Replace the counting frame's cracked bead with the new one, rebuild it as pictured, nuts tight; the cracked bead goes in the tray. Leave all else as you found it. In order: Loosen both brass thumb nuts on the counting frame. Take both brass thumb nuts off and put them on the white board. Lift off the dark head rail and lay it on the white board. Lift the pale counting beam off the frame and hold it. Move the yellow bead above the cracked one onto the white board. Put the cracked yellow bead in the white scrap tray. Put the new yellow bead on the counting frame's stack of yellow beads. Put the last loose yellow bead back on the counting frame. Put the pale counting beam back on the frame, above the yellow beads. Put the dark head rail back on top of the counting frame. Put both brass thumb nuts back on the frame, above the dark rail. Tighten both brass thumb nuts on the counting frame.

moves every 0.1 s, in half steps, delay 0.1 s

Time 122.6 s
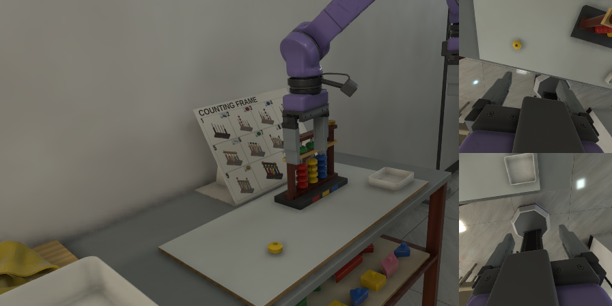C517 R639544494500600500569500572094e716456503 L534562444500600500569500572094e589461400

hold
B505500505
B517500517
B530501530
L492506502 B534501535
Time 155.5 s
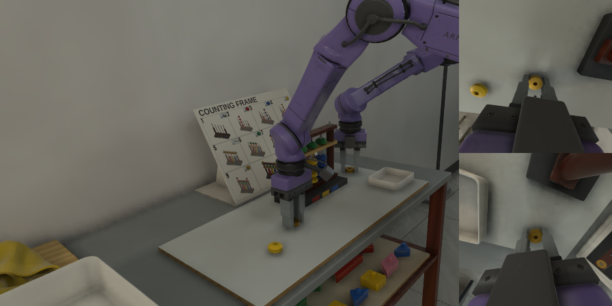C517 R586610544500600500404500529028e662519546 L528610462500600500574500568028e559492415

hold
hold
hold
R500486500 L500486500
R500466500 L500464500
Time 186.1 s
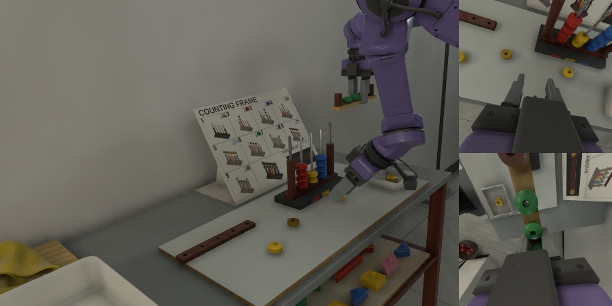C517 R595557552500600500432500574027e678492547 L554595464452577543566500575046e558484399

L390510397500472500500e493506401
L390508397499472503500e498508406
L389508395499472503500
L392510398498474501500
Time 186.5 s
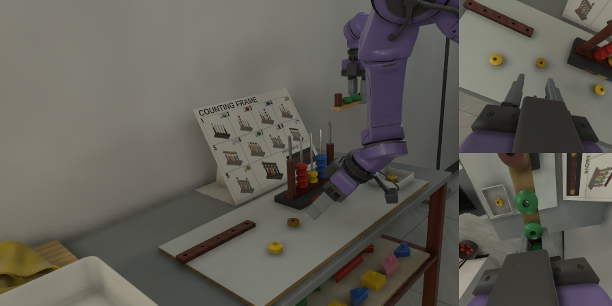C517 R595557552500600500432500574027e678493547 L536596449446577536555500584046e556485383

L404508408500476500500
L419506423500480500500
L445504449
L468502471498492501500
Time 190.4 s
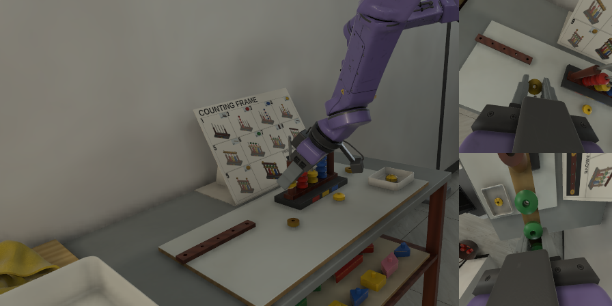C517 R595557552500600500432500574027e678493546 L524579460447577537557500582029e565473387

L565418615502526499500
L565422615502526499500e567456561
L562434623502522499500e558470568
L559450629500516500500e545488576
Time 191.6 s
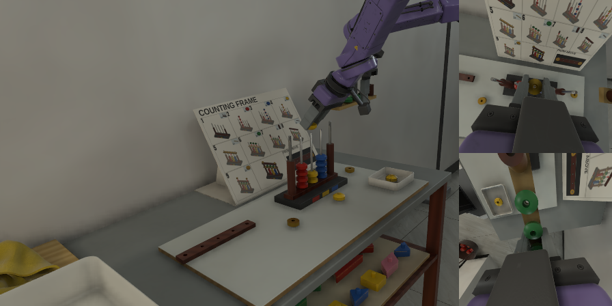C517 R595557552500600500432500574027e678492546 L547561510456577547573500568029e583467419

hold
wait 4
L500506500
L500512500
L500522500
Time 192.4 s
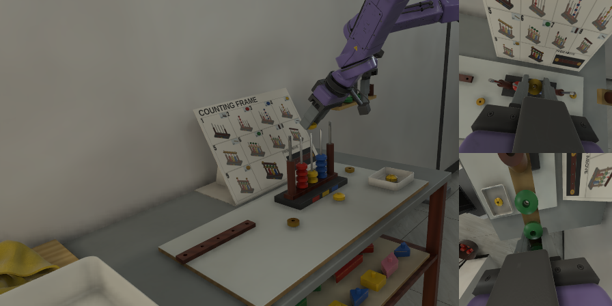C517 R595557552500600500432500574027e678492546 L547561511456576547573500568029e582468420

L500528500
L500524500
hold
hold
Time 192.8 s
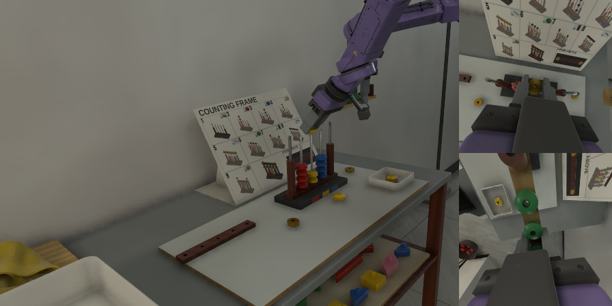C517 R595557552500600500432500574027e678492546 L547565511456576547573500568029e582469422

hold
hold
L500524500
L500550500
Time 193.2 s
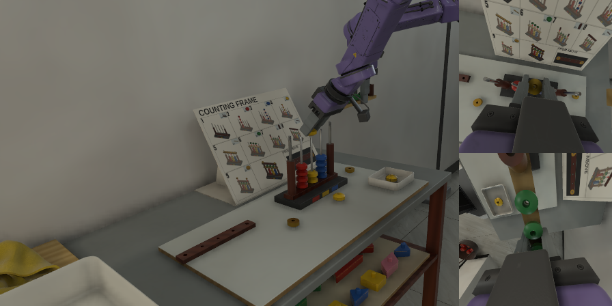C517 R595557552500600500432500574027e678492546 L547566511456576547573500568029e582470422

L500580500
L500594500
L500602500
L500600500
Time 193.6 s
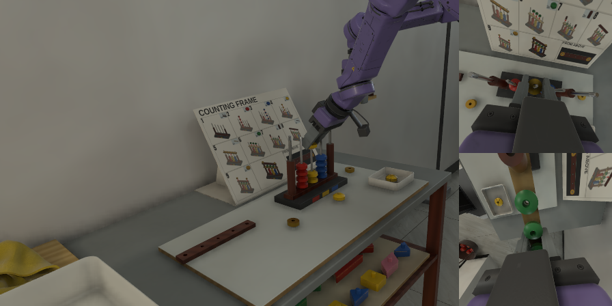C517 R595557552500600500432500574027e678492546 L547577511456577547573500568029e581474427

L500584500
L500564500
L500538500
hold
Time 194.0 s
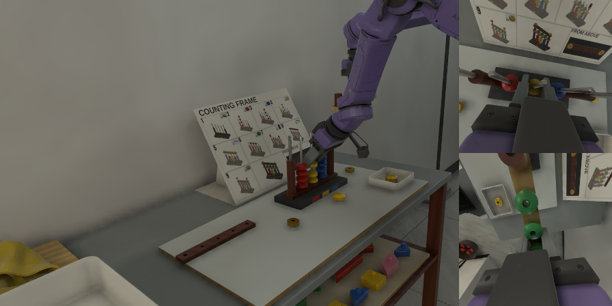C517 R595557552500600500432500574027e678492546 L547590511456577547573500568029e578482432

hold
hold
hold
L500500500500500500515
L500500500500500500507
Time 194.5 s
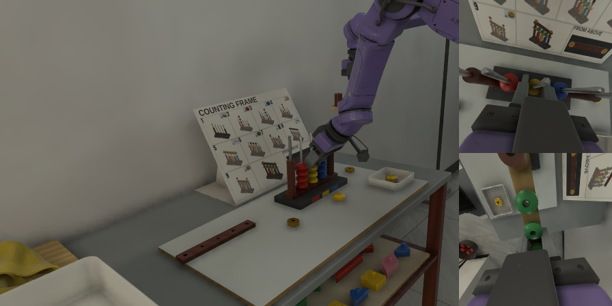C517 R595557552500600500432500574027e678492546 L547592511456576547573500568029e577484433

hold
hold
L501498497
L510484489
L518468478
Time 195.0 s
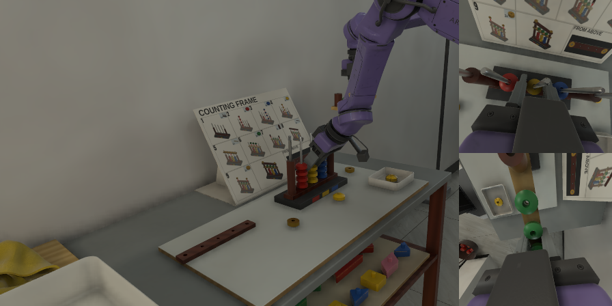C517 R595557552500600500432500574027e678492546 L547592511456576547573500568036e577484433

L532454465
L542448454
L558458440
L569474426
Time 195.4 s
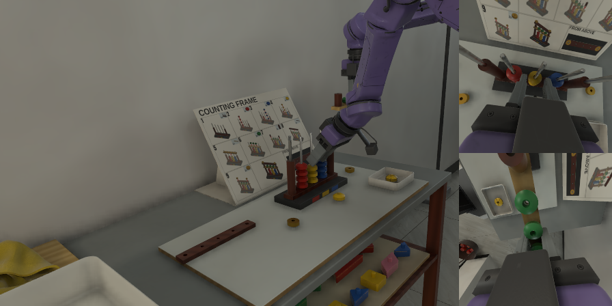C517 R595557552500600500432500574027e678492546 L552585506456576547573500568036e578478429

L574496419
L572516422
L560544434
L546568452500502500500
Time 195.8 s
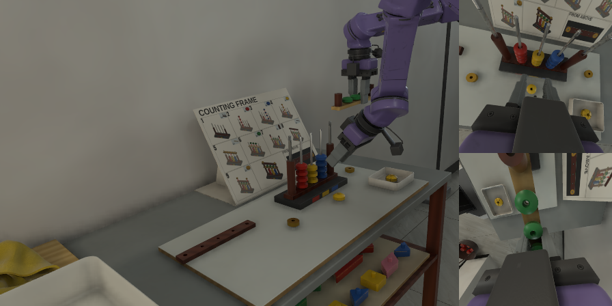C517 R595557552500600500432500574027e678492546 L562584494456576547573500568036e580472423

L529578468
L517572481
L510550489
L506530493
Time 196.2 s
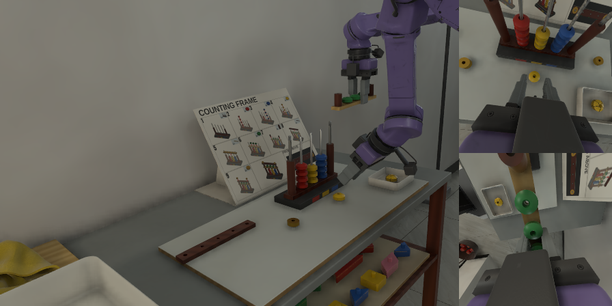C517 R595557552500600500432500574027e678492546 L567595489456576548574500568036e577478426

hold
hold
hold
hold
hold
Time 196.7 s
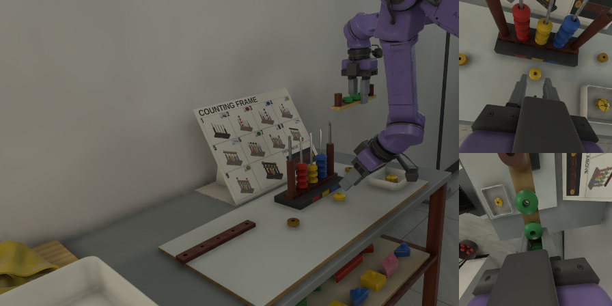C517 R595557552500600500432500574027e678492546 L568598488456576548574500568036e576481428

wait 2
L494512510500500500510
L486526518
L477540526
L474546530499500498500
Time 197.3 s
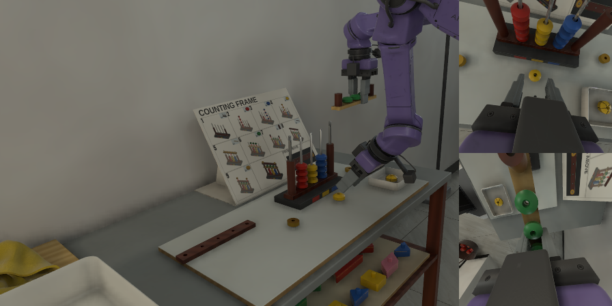C517 R595557552500600500432500574027e678492546 L566600490456576548574500568046e575482429

L474546530
L477542526
L484530517
L491516509
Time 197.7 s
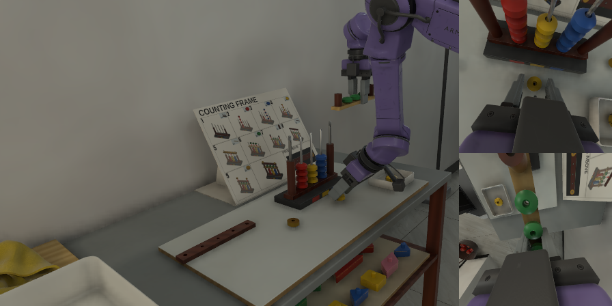C517 R595557552500600500432500574027e678492546 L562607494457577547574500568046e574489433

hold
hold
hold
L500500500500500500460
L500500500500500500460
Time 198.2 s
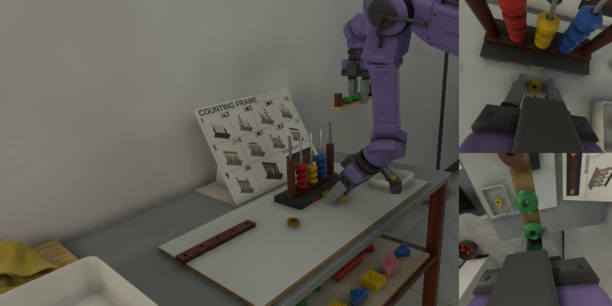C517 R595557552500600500432500574027e678492546 L562608495457577547574500568046e573491434

L500500500500500500469
hold
L500486500
L500464500
L499436503e512448474
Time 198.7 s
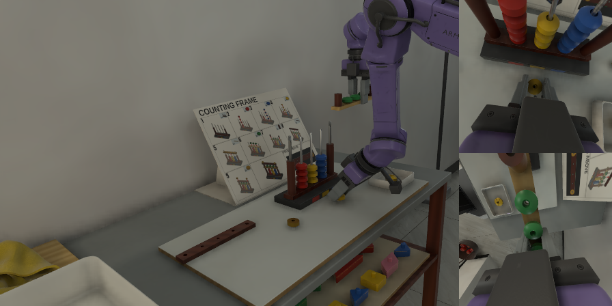C517 R595557552500600500432500574027e678492546 L562608495457577547574500568031e573491434

L497412504e521430464
L493392508e530418455
L484374514e543408451
L481364520e555406448
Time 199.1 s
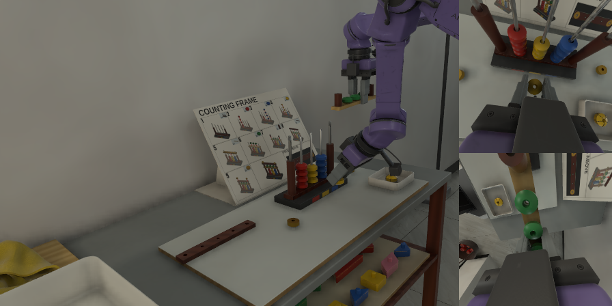C517 R595557552500600500432500574027e678492546 L561594496457577547574500568031e576481429

L479356525e567410449
L479360525e570420452
L476366529e562434453
L470390534e537460467
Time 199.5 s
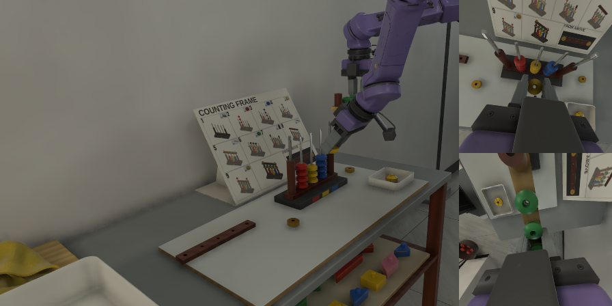C517 R595557552500600500432500574027e678492546 L558573499457577547574500568031e584467421

L460422546
L452458553
L447486556
L456500547
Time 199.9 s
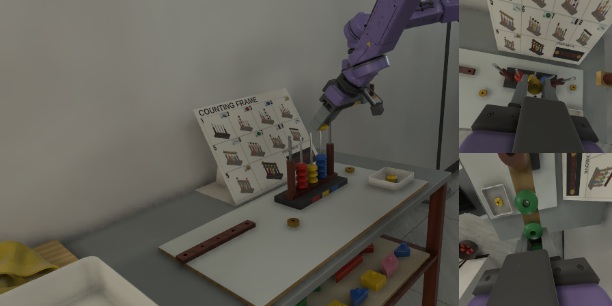C517 R595557552500600500432500574027e678492546 L552561506457577547574500568031e588463417

L471504532
L485502516
hold
hold
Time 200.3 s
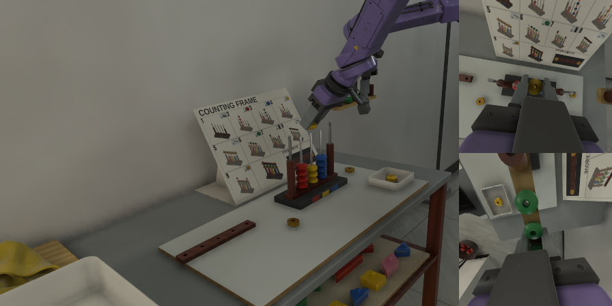C517 R595557552500600500432500574027e678492546 L547561511457577547574500568031e584467420

hold
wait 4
L502506499
L501512497
L501524497
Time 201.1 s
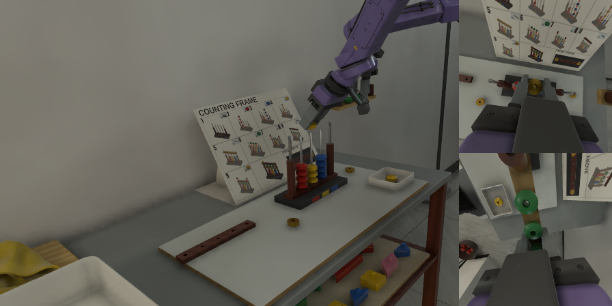C517 R595557552500600500432500574027e678492546 L547561511457577547574500568031e584467420

L501538497
L500558500
L500576500
L500594500
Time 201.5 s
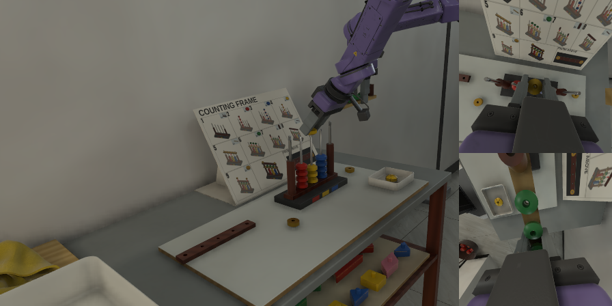C517 R595557552500600500432500574027e678492546 L547567511457577547574500568031e584469423

L500602500
L502594499
L502576499
L502546499
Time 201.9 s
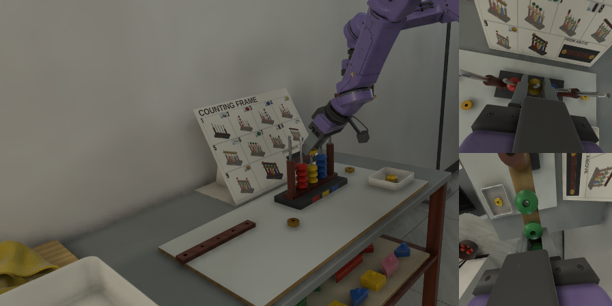C517 R595557552500600500432500574027e678492546 L547581511457577547574500568031e582477430

hold
hold
hold
hold
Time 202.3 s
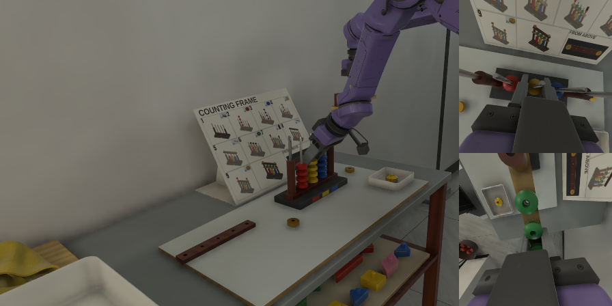C517 R595557552500600500432500574027e678492546 L547587511457577547574500568031e580480432

L500500500500500500515
L500500500500500500505
hold
hold
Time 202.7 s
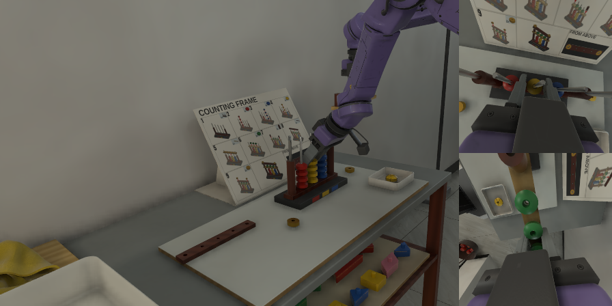C517 R595557552500600500432500574027e678492546 L547587511457577547574500568036e580480432

R498500496 L502498499
R486498484 L510482489
R468498471 L519464475
R445498449 L524450458498504501500
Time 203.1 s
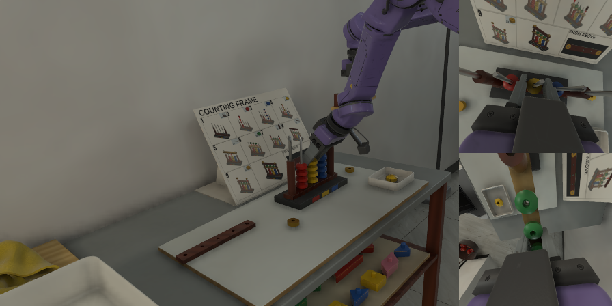C517 R594557551500600500432500574027e678492546 L548586510457577547574500568036e580480432

R427498430 L523446441496510500500
R412498417e415498460 L508460419489526496500
R405498410e407504453 L492476398484542494500
R400498406 L478490378480556490500
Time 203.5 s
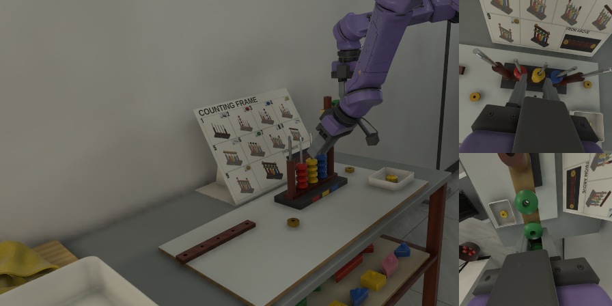C517 R583557541500600500432500574027e668491542 L550579501460578548578501562036e582471424

R398500405499500503500 L468498367477564489500
R398500405 L459502362475570490500
R401500407 L451504364473572490500
R408498413 L434510370470572492500
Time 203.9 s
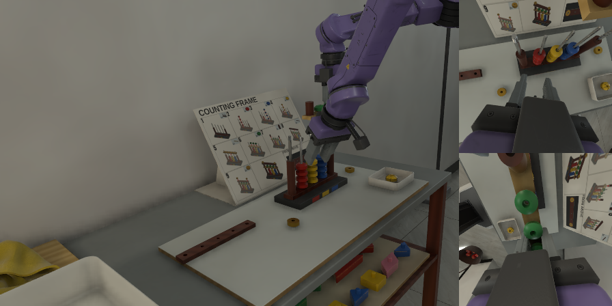C517 R567557526500600500432500574027e652492533 L546578482481585549595503532036e581464412

R418500424e422532424 L416516378465570497500
R437506441 L396522392461566503500
R456514459 L383528407460562508500
R476524478 L372530425459558512500
